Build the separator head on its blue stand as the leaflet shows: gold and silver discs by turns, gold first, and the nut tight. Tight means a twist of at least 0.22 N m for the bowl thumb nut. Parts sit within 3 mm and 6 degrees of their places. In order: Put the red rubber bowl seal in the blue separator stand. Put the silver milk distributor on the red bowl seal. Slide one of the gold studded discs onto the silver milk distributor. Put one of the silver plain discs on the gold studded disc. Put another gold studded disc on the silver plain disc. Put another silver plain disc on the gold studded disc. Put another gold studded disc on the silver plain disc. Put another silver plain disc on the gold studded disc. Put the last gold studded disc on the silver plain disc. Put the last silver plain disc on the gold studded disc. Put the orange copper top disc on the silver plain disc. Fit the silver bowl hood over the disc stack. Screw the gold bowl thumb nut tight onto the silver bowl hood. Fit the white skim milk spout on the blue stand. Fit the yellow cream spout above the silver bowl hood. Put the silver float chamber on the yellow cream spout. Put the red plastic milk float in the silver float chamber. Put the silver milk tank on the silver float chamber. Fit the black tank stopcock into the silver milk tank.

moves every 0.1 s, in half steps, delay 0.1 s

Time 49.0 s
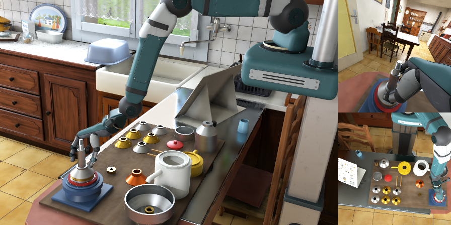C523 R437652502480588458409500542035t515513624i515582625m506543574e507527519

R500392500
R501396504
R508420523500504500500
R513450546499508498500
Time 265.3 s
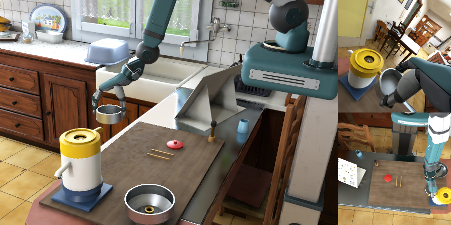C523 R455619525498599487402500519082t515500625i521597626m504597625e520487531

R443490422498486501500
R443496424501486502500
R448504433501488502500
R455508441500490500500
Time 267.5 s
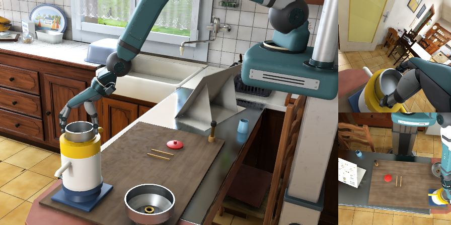C523 R437625501500599486400500504082t516500625i521597626m504597626e514499518

Rt500496500i500504500m500505500
Rt500490499i500506499m500509500
Ri500505499m500507500
hold
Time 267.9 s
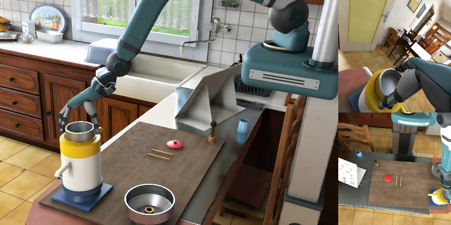C523 R437625501500599486400500504093t515494625i521602625m504602626e514499518

hold
hold
hold
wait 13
R500482500
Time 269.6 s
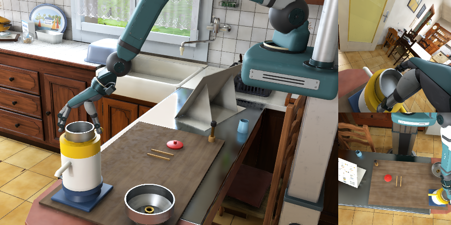C523 R437625501500599486400500504096t515488623i521605624m504606626e514499518

R500464500
R500452500
R503456501
R500472500
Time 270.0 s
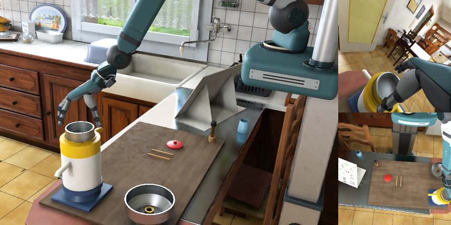C523 R437618501499599486400500504096t515488623i521605624m504606626e516495518

R500490500
hold
R500500500
hold
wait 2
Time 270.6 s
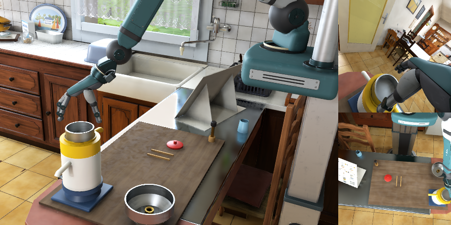C523 R437615501500599486400500504096t515488623i521605624m504607626e517492519

Ri499500500m500489500
Ri497500500m500461491
Ri495500500m501442468
Ri495500500m502450452
Rm502474459
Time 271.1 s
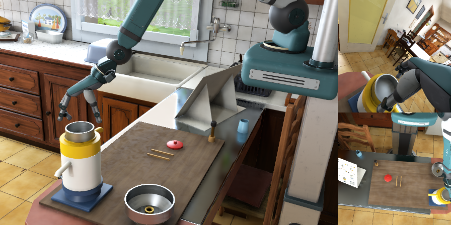C523 R437615501500599486400500504084t515488623i518606624m504569617e517492519

hold
Rm501499492
Rm500500497
hold
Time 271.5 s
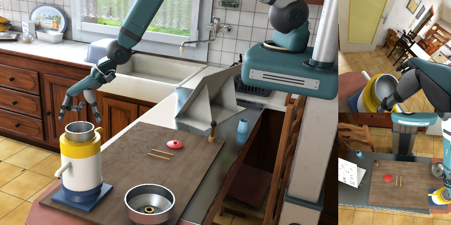C523 R437615501500599486400500504071t516488623i515605624m506543576e517492519

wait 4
R504484507t500510502i500490502
R513472515500502500500t500516501i500483501
R530474534500506500500i500484501
R548488556500510500500t500511500i500488500
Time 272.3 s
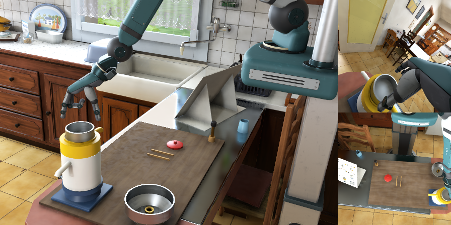C523 R438613503500599486400500505059t516496625i515596626m506544574e519490519

R560508573496516501500t500511500i500487500
R566526579494522500500t500514500i500487500
R569538581492526501500t500512500i500488500
R567544581492528501500t500510500i500495500
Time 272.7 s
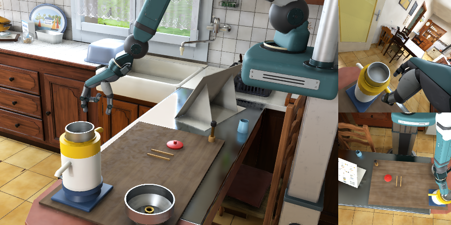C523 R449614515497599484401500515035t516511625i515579625m506544574e521485525

R567548581491530503500t500507500i500495500
R567550581491530503500t500500499
R567550581491530503500t500502500
R567552581492532503500t500503499i500496499
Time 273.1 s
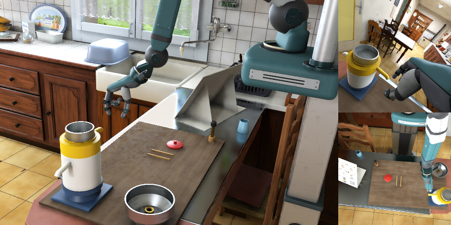C523 R463623531491597479406499535022t516521624i515572625m506544574e519488534

R567552581491532505500t500509499i501492499m500500497
R567552581491532505500t500501500i500498500m500500499
R569552581493534504500t500504499i500495499m500500499
R568552579494534506500t499497501i499505501m500500502
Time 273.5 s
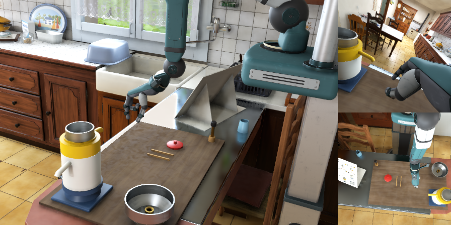C523 R478634548482595475418500558015t516525624i516567625m506543572e516499549

R568552579494534506500
R566554579494536506500
R566556577494536508500t500499500
R567558575494536508500
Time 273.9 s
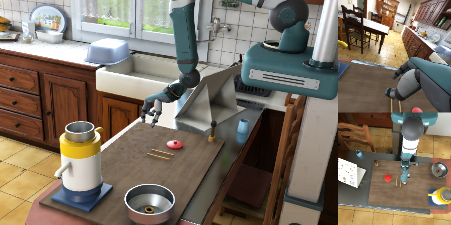C523 R489644562473593475433500574019t515523624i515571626m506543574e515508560

R567560575494536508500
R566560573496536508500
R564564574497536509500
R563566570499534509500
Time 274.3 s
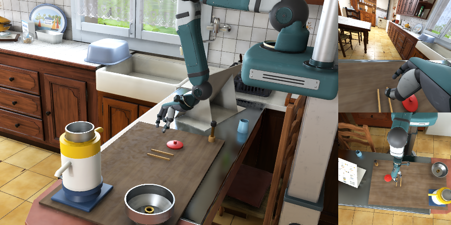C523 R501656576462590480453500588020t515523624i515571626m506544574e520524575

R560566567499530504500
R556560562501526502500
R543548549500520500500
R532536534500512500500
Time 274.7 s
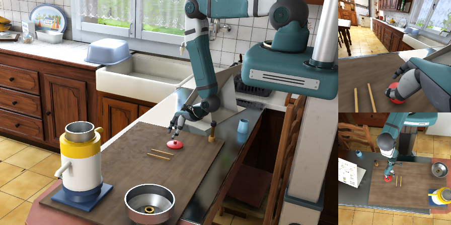C523 R513669590454588487473500596020t515523624i515571626m506544574e528540587

R517518520502506499500
hold
hold
hold
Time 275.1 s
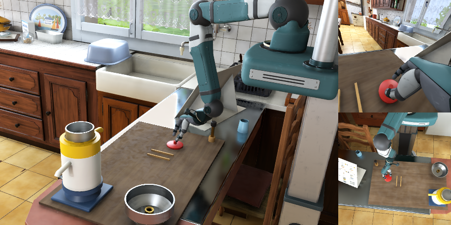C523 R517674594454588490479500598020t515523624i515571626m506544574e532545590

R501512502t500505500i500494500
R499524503
R499528503i500494499
R500524500t500504500i500493499
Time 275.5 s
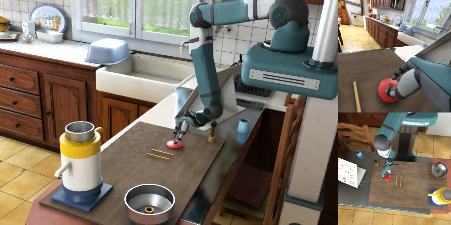C523 R517677595454588491479499598013t515527624i515567626m506544574e533547590

R502516499t500504500i500494500
Ri500496500
Rt500504500i501496500
Rt500504500i501495500
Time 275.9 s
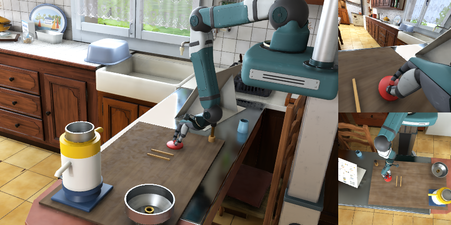C523 R517679595454588491479499598006t515531624i516560625m506544574e533550589

Rt500504500
Rt500502500i500499500
Rt500503499i500497499
Rt501507498i501493497m500500497
Rt501510497i502490496
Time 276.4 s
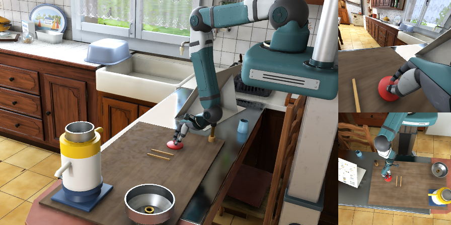C523 R517679595454588491479499598003t515533625i516559626m506544574e533550590

Rm500500497
Rt500511497i501490497m500500497
Rm500500497
Rt501510497m500500497
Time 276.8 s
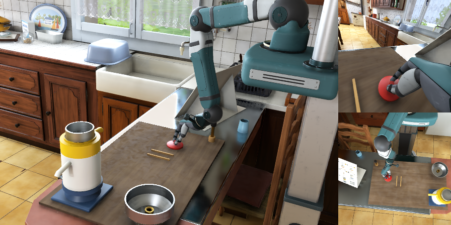C523 R517679595454588491479499598002t515533624i517557625m506544571e533550590

R500498500m500500497
R500490500
R499478498m500500497
R494458496500498500500
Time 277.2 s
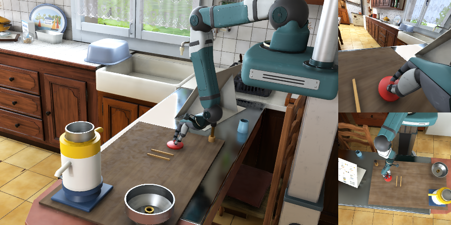C523 R517679595454588491479499598002t515534624i516557625m506544567e533549590

R488438489500496500500m500500497
R477422476500490500500
R467414463500486500500
R455416452500482500500m500501498
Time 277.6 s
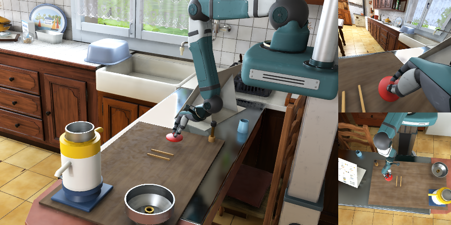C523 R515667592454588489476499597002t515534624i516557625m506544564e530538589

R448422444498478501500
R441430435498476501500
R437436430500474500500
R436442428500474500500
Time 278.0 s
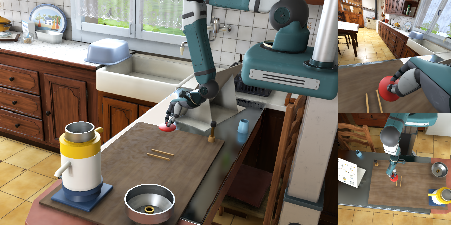C523 R505651581456588483462500593002t515534624i516557625m506545563e523521579

R434446427500474500500
R433448425498474501500
R433450423498474501500
R432452421500474500500
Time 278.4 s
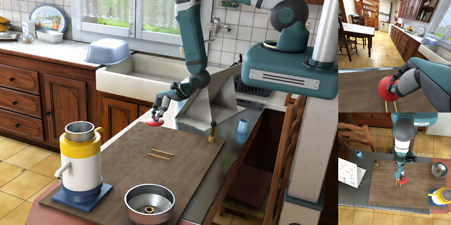C523 R491638565461588474444500583002t515534624i516557625m506545563e517505560

R430452422500476500500
R431450424498476501500
R433450423498478501500
R433450423500478500500
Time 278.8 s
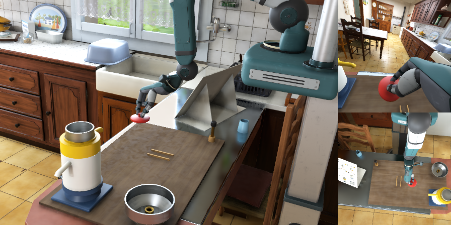C523 R479630552466588468432500574002t515534624i516557625m506545563e517497550

R432452421500480500500
R432454421498480501500
R431458419498480501500
R431462419500482500500
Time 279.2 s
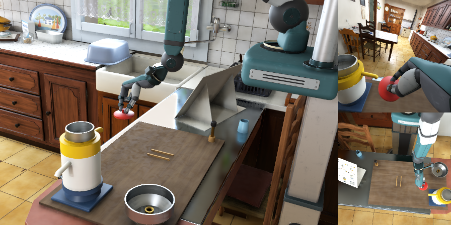C523 R465620536471588464422500563002t515534624i516557625m506545563e519488538

R429468418500482500500
R429474418500482500500
R429482418501484502500
R431492419499486503500
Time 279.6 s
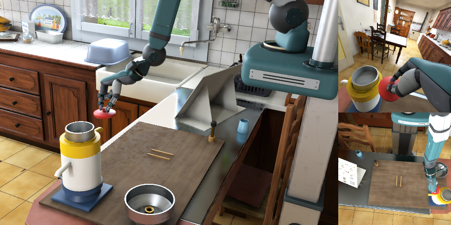C523 R451613520476589460415500552002t515534624i516557625m506545563e520486529

R435502425498488501500
R451510440500490500500
R466510461500492500500
R483506480
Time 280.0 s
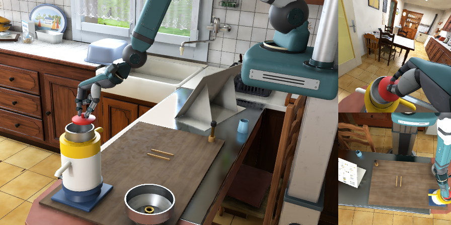C523 R438613505479588458410500544002t515534624i516557625m506545563e518491522

R496502493
hold
hold
R502514499
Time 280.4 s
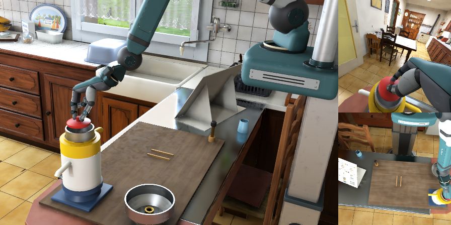C523 R436614503480588458410500543002t515534624i516557625m506545563e517493521

R503528501
R503540501
R501540502
R500532500
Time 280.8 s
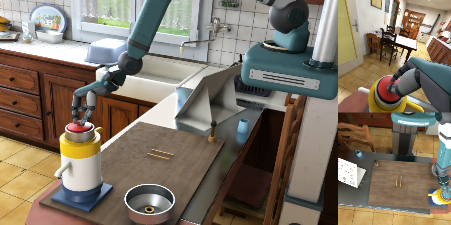C523 R436619503480588458410500543002t515534624i516557625m506545563e515496520

R500522500
R502512499
hold
R501500502
